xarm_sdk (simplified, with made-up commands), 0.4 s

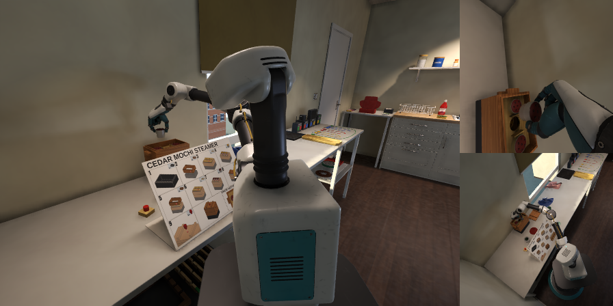R 484 -633 1154, 3 -33 -94, 100 8 0, 27, tips 15 17 124, 15 73 125, 7 45 63, -10 42 56, -22 41 51. Base. Camera 103 360 1399, 3 -94 -34, -100 -4 1
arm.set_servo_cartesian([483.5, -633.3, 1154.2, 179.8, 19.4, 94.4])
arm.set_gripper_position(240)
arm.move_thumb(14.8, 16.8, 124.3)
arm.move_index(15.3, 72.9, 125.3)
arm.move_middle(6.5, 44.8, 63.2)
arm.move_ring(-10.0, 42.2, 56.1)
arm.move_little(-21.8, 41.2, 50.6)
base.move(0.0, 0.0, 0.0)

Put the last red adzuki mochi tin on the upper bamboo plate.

arm.set_servo_cartesian([475.5, -683.6, 1119.1, 180.1, 19.5, 79.9])
arm.set_gripper_position(104)
arm.move_thumb(15.2, 30.0, 122.4)
arm.move_index(16.1, 60.1, 122.4)
arm.move_middle(6.6, 44.9, 63.2)
arm.move_ring(-10.4, 41.7, 56.8)
arm.move_little(-21.4, 41.2, 50.5)
base.move(-0.1, 0.0, 0.0)
